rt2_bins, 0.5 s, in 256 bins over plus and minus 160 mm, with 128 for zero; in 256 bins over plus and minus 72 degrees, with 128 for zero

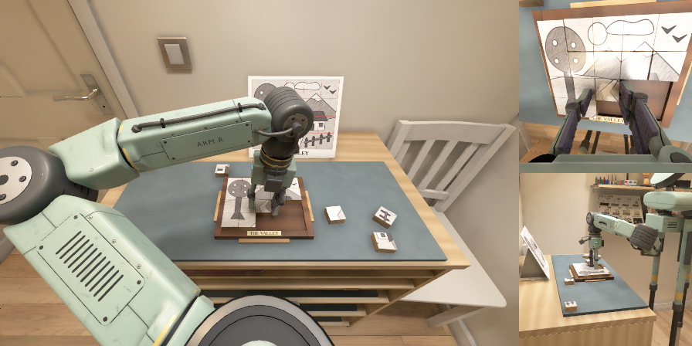R 543 -10 58, 0 14 -99, 0 -99 -14, 46. Base. Head 0 45. Camera 238 0 467, 71 0 -70, 0 -100 0

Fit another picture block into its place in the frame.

0 155 149 140 125 128 163 157 128 128 128 128 128
